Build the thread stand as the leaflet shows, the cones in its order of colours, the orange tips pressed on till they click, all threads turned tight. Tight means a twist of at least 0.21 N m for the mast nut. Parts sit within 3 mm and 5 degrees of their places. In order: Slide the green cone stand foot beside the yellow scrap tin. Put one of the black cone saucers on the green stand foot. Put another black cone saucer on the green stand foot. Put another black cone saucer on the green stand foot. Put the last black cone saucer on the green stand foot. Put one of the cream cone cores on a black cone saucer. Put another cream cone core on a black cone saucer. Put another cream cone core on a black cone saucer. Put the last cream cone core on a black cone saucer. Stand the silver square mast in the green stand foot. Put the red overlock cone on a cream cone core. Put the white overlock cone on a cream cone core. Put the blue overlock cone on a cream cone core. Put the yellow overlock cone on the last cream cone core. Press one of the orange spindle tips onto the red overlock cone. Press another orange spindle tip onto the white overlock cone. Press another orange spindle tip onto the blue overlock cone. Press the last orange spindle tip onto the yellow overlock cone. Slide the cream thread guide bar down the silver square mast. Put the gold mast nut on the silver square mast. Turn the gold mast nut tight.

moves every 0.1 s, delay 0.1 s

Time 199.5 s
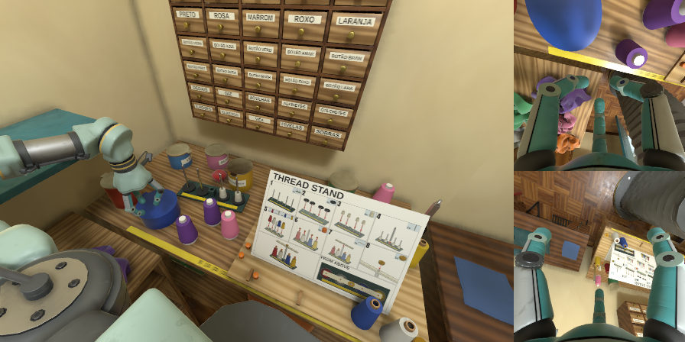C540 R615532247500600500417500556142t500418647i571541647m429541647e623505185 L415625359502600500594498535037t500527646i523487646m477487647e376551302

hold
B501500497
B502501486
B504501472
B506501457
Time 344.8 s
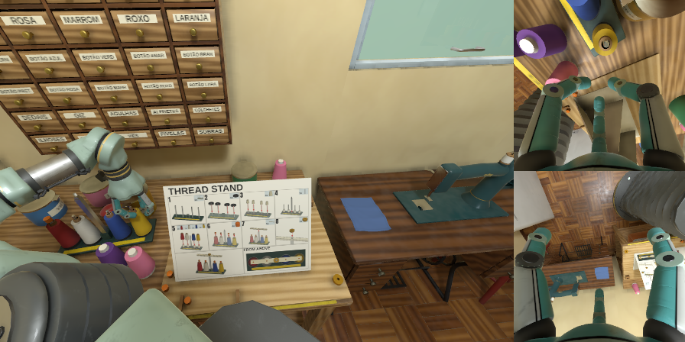C541 R614532245500600499417500556142t500418647i571541647m429541647e622505183 L409631357502600499482502598030t500523647i520489647m480488646e374570296

B444487499
B449488499
B459490499
B473493500
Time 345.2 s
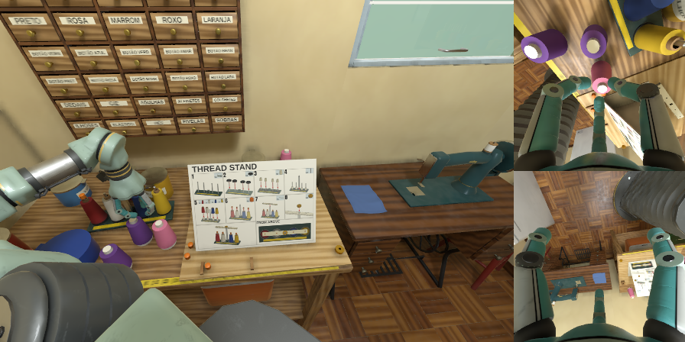C540 R615532248500600501417500556142t500418647i571541647m429541647e625505190 L411630360502600500482501598030t500523647i520489647m480488646e377571303

B488497500
hold
hold
hold
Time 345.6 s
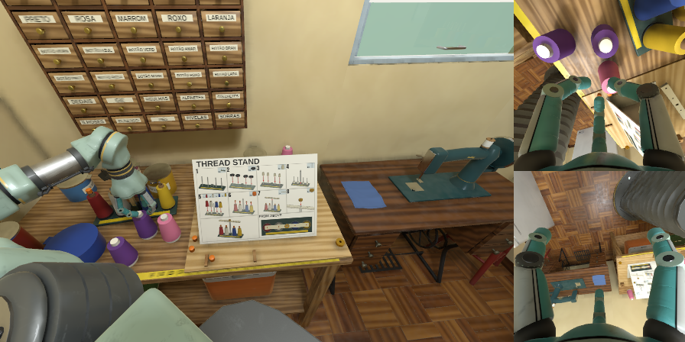C540 R615533248500600500417500556142t500418647i571541647m429541647e623505186 L411631360502600499482501598030t500523647i520489647m480488646e375570299

hold
hold
hold
hold
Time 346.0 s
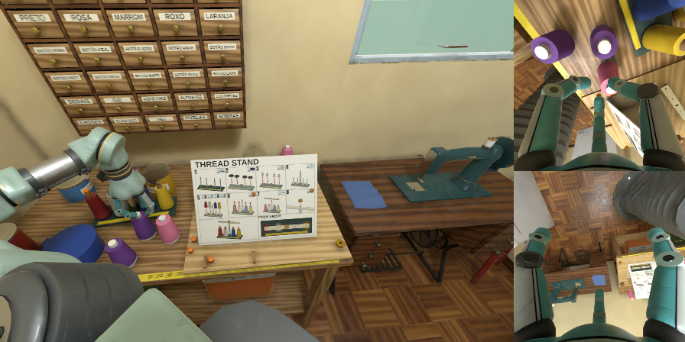C540 R614532247500600500417500556142t500418647i571541647m429541647e623505184 L410631359502600499482501598030t500523647i520489647m480488646e375570297

hold
hold
hold
hold
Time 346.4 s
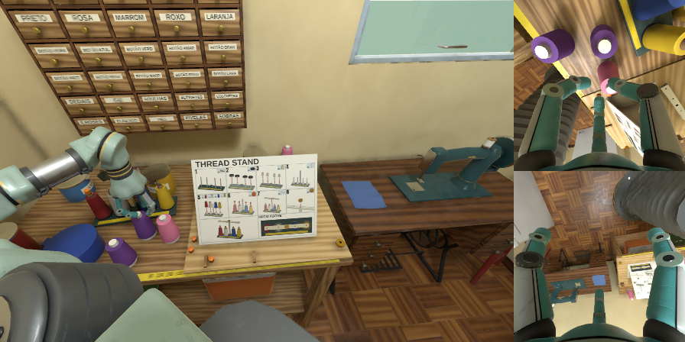C540 R615532247500600499417500556142t500418647i571541647m429541647e623505185 L410631359502600499482501598030t500523647i520489647m480488646e375570298

hold
L501486497500498500500
L505477497500495500500
L516481493500490501500
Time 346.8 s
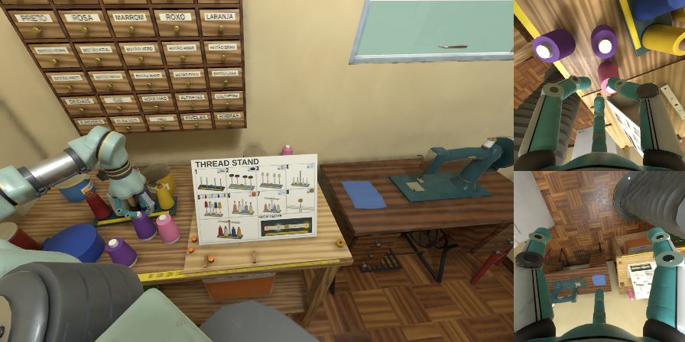C540 R614532247500600500417500556142t500418647i571541647m429541647e623505185 L410629359502600499481501598030t500523647i520489647m480488646e375570298

L527496489500486501500
L538515484500483501500
L544529481500483500500e506492516
R500499498 L548537479500483500500e509484524
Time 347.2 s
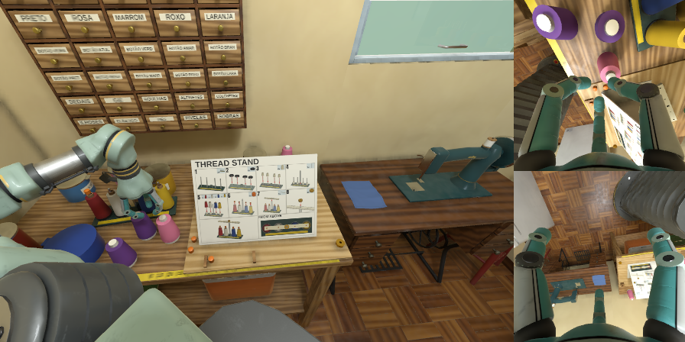C540 R615532247500600500417500556142t500418647i571541647m429541647e623505185 L419629356501600500466501594030t500523647i520489647m480488646e376569300

L549541478500483500500e513478532
L548541479500482500500e518475540
L545541480500481500500e525476545
L536542483500483499500
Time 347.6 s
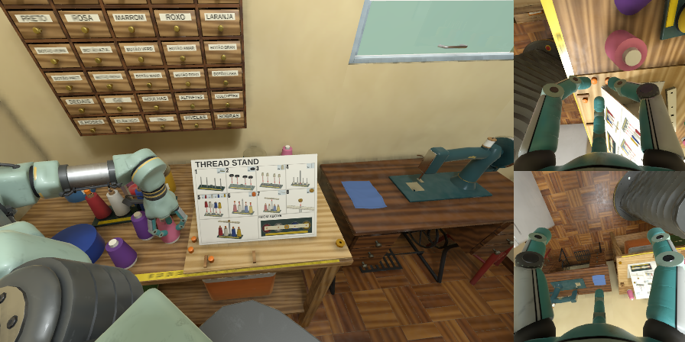C540 R615532247500600500417500556142t500418647i571541647m429541647e623505185 L435642350500600500449500586030t500523647i520489647m480488646e379563309

L527542487500487499500
L516537491500491499500e523497529
Re500501501 L508529495501494499500e516503520
R499499498 L502518497e509505509
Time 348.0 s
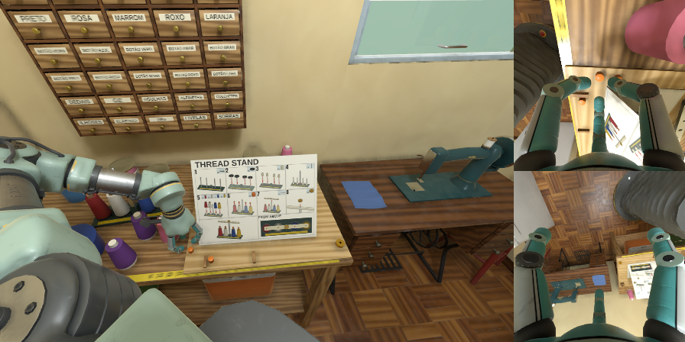C540 R615532247500600500417500556142t500418647i571541647m429541647e623505184 L443656346500600500437500578030t500523647i520489647m480488646e388558322

L500508498e504503505
L500502499500499500500e503500503
Le502500502
hold
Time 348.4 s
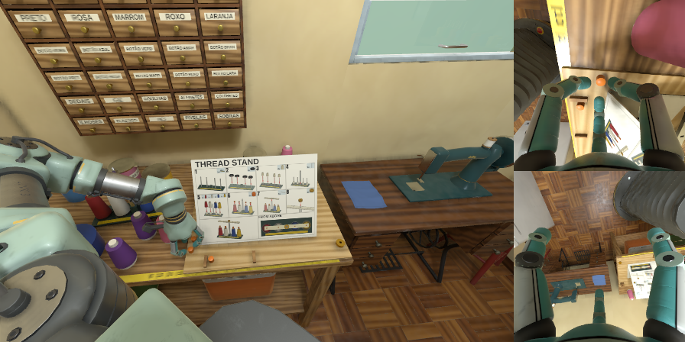C540 R614532247500600500417500556142t500418647i571541647m429541647e623505185 L443659346500600500435500576030t500523647i520489647m480488646e390559325

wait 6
L499499499
hold
hold
L500504499
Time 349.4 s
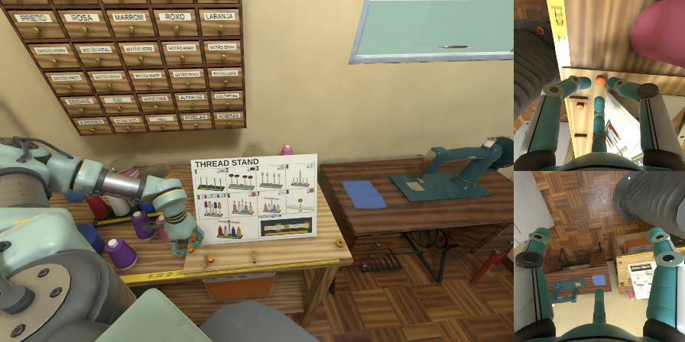C540 R615532247500600500417500556142t500418647i571541647m429541647e623505185 L443659346500600500435500576030t500523647i520489647m480488646e390560325

L500509500
L501514501
L501516501
L501515500
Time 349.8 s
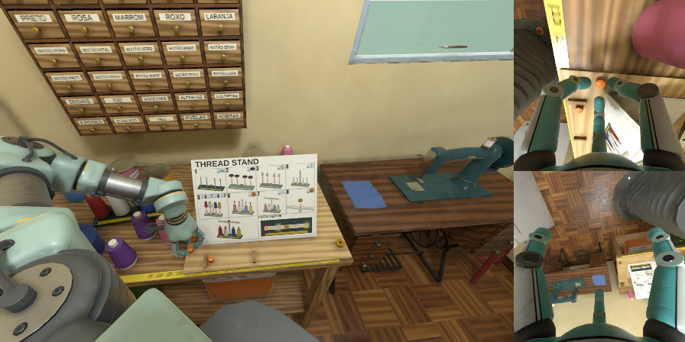C540 R615532247500600500417500556142t500418647i571541647m429541647e623505185 L443662346500600500435500576030t500523647i520489647m480488646e391560326

L500512500
L500507499
L500503499
hold
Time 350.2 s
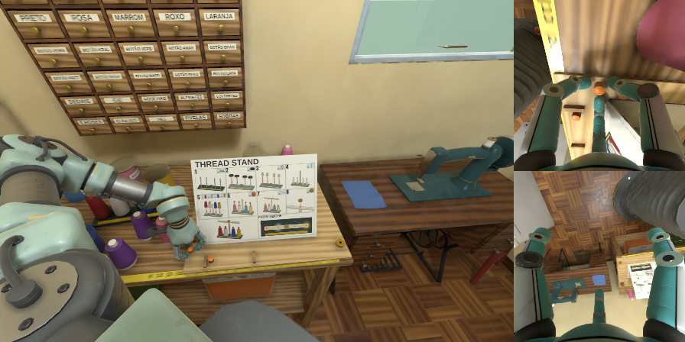C540 R614532247500600500417500556142t500418647i571541647m429541647e623505185 L443667347500600500435500576030t500523647i520489647m480488646e394561328

hold
hold
Lt500494500i495502500m503502501
hold
Lt500494500i495503500m504502500
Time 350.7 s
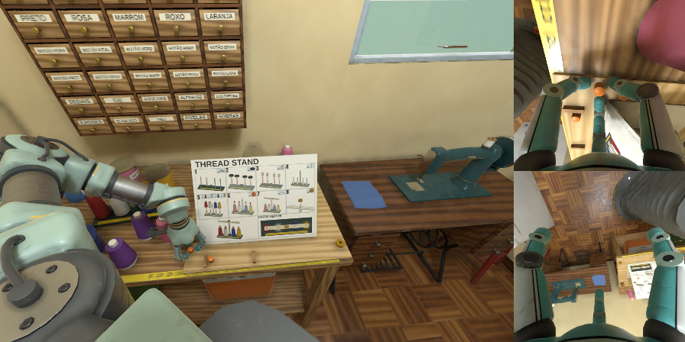C540 R614532247500600500417500556142t500418647i571541647m429541647e623505185 L444667347500600500435500576029t500522647i519489647m480488646e394561329

Lt500494500i495503500m505503500
Lt500494500i495503500m505503500
Lt500494500i495503500m505503500
Lt500498499i498501499m502501499
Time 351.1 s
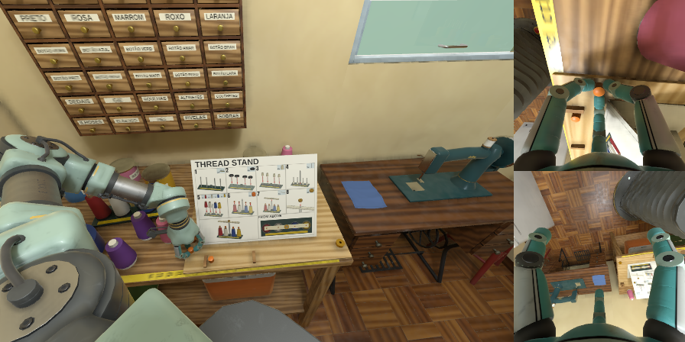C540 R614532247500600500417500556142t500418647i571541647m429541647e623505185 L444667347500600500435500576016t500514647i514492647m485491647e394561329

Lt500491495i488507493m512507493
Lt500483489i479512485m521512485
Lt500478487i474515480m527516480
Lt500480488m526515481
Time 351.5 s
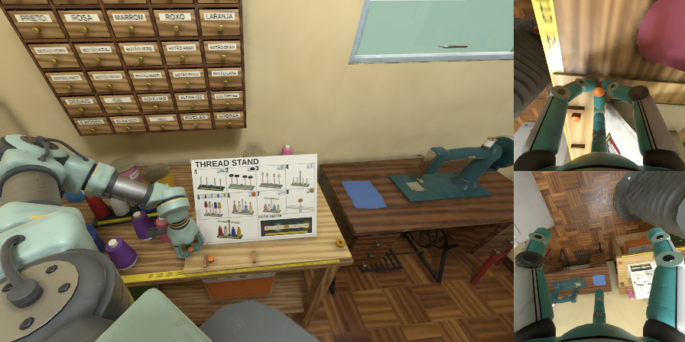C540 R614532247500600500417500556142t500418647i571541647m429541647e623505185 L444667347500600500435500576012t500513646i512493647m486492647e394561329

Li475514482
hold
hold
L499486499
L498473499
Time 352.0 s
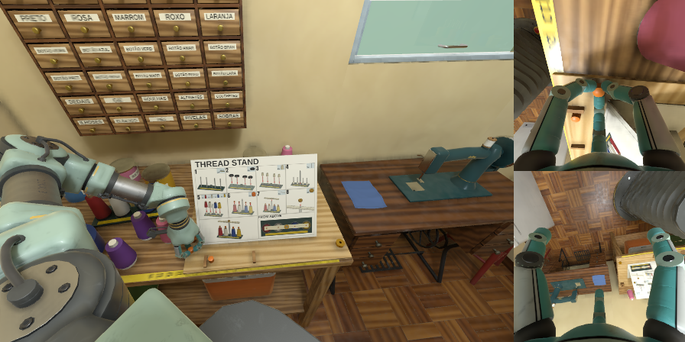C540 R614532247500600500417500556142t500418647i571541647m429541647e623505185 L443667347500600500435500576011t500512646i512494646m487492646e394561329

L495457502
L490447504
L482443508500501500500
L473445512500503500500
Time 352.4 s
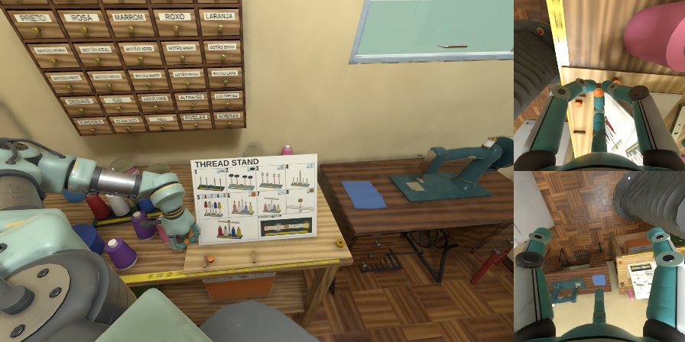C540 R614532247500600500417500556142t500418647i571541647m429541647e623505185 L441654348500600500435500576011t500512646i512494646m487492646e388559322

L465450517500509500500
L458456521500514500500
L453460524500516500500
L449463526500516500500
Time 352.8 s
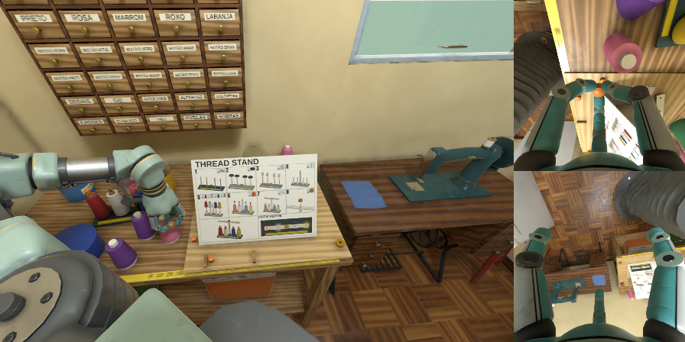C540 R615532247500600500417500556142t500418647i571541647m429541647e623505185 L430638354500600501443500582011t500512646i512494646m487492646e380558311

L447465527500515500500
L446465527500514500500
L446465527500514501500
L446465527500514501500i474512482m526516481
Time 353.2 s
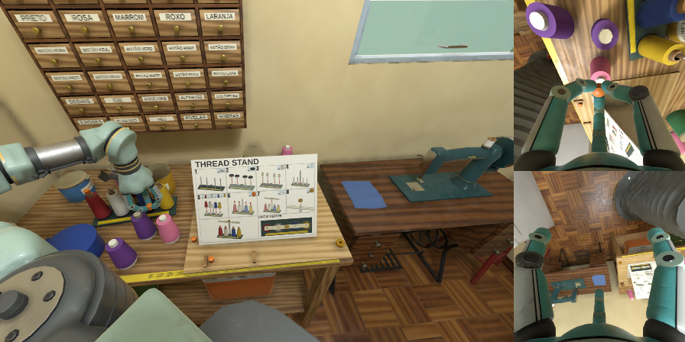C540 R615532247500600500417500556142t500418647i571541647m429541647e623505185 L413627363501600500457500590011t500512646i512494646m487492646e376557304

L446465527500514501500
L446465527500514501500
L447464527500515500500
L447465527500515500500
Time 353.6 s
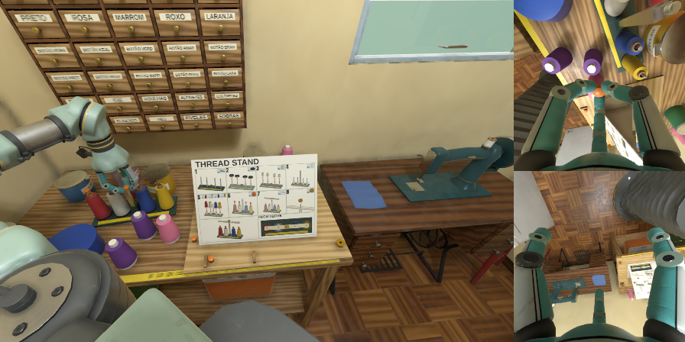C540 R615532247500600500417500556142t500418647i571541647m429541647e623505185 L395616372500600500472500596011t500512646i511493646m486493646e376554304

L447467527501516501500
L447473527501517501500
L450487525501516501500
L454505523500513501500i476514482m526514481
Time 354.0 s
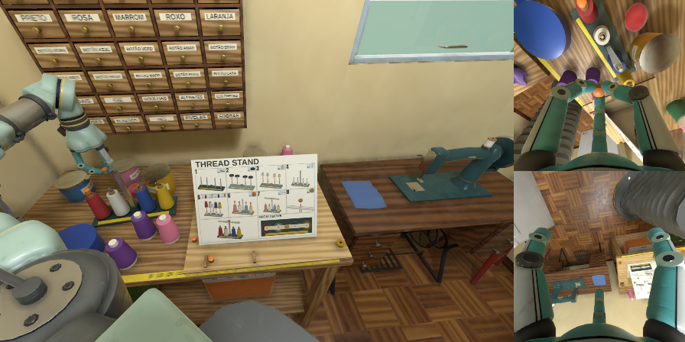C540 R615532247500600500417500556142t500418647i571541647m429541647e623505185 L378606382501600500489500599011t500512646i511493646m486493646e380552310

L465529517500508501500
L476546511
L486554505
L493552502501501501500
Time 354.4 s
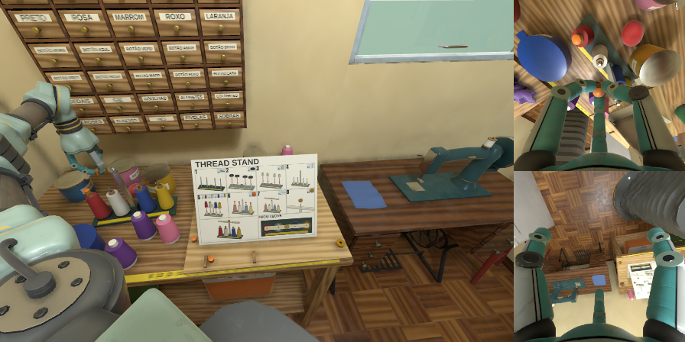C540 R615532247500600500417500556142t500418647i571541647m429541647e623505184 L367616387501600499498501600011t500512646i512493646m486492646e386554319

L497542499
L500532499
L500518498
L500508498
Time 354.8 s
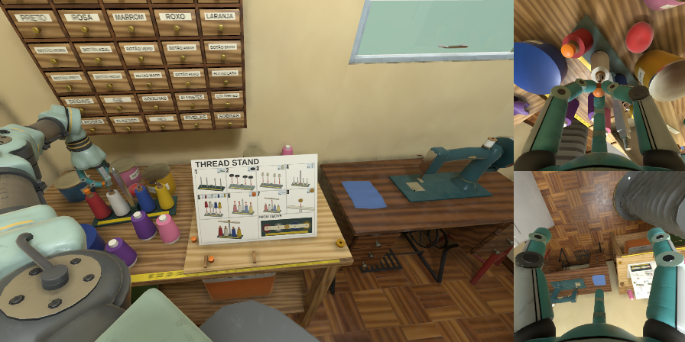C540 R615532247500600500417500556142t500418647i571541647m429541647e623505184 L366630388500600500499500600011t500512646i512493646m487492646e388557322

hold
hold
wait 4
Li475512483
L501498498
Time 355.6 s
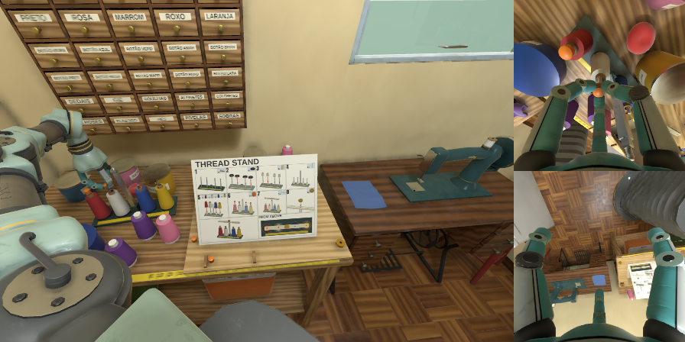C540 R615532247500600500417500556142t500418647i571541647m429541647e623505185 L366631388500600500499500600011t500512646i512493646m487492646e389558323

hold
hold
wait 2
L501500500498500500500
L501502501496500499500
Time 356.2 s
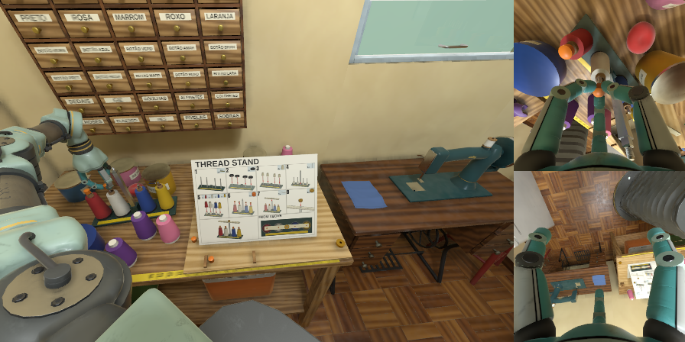C540 R615532247500600500417500556142t500418647i571541647m429541647e623505185 L366631388500600500499500600011t500512646i511493646m486492646e389558322

L502505501
L502506500
hold
L500502498
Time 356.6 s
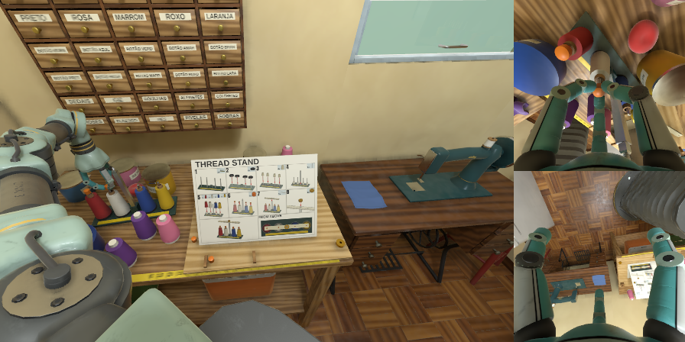C540 R615532247500600500417500556142t500418647i571541647m429541647e623505184 L366633388501600497499503600011t500512646i511493646m486492646e392560326

hold
hold
Lm527514481
hold
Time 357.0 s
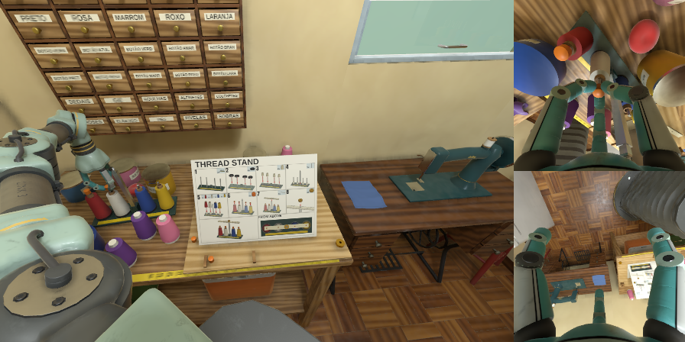C540 R614532247500600500417500556142t500418647i571541647m429541647e623505185 L366633389501600497499503600011t500511645i511493646m486492646e392561327

Lt499478486i471516478m533517475
L500503498t499474483i467518472m536519469
L500505498t499473482i466519471m537519468
L500507498t499474482m537520467
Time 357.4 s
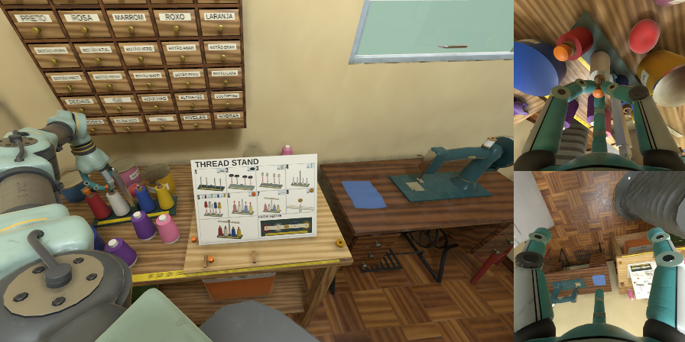C540 R615532247500600500417500556142t500418647i571541647m429541647e623505185 L366633389501600497499503600011t500511645i511493646m486492646e392561327

L500508498t499474482i467517472
L500510498
L500511498
L499500500500500500500t500474482i467518472m535521470
